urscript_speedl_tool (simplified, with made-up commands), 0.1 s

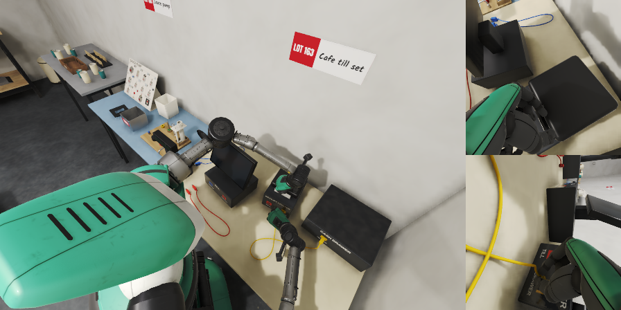R 239 918 448, 43 69 58, -80 0 60, 0, tips 17 38 123, 17 54 123, 7 45 63, -10 43 56, -22 42 51. L 284 810 530, 47 88 0, 72 -38 -59, 13, tips 15 -26 124, 16 -64 124, 6 -43 74, -10 -41 66, -22 -39 59. Base. Camera 963, 2 74 68, 100 -2 0

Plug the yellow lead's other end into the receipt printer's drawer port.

right: speedl(in_tool([0.000, 0.000, 0.000, 0.00, 0.00, 0.00]), a=5)
right: rq_move(255)
right: set_thumb([0.000, 0.000, 0.000])
right: set_index([0.000, 0.000, 0.000])
right: set_middle([0.000, 0.000, 0.000])
right: set_ring([0.000, 0.000, 0.000])
right: set_little([0.000, 0.000, 0.000])
left: speedl(in_tool([0.000, 0.000, 0.000, 0.00, 0.00, 0.00]), a=5)
left: rq_move(173)
left: set_thumb([0.000, 0.000, 0.000])
left: set_index([0.000, 0.000, 0.000])
left: set_middle([0.000, 0.000, 0.000])
left: set_ring([0.000, 0.000, 0.000])
left: set_little([0.000, 0.000, 0.000])
set_base([0.000, 0.000, 0.00])
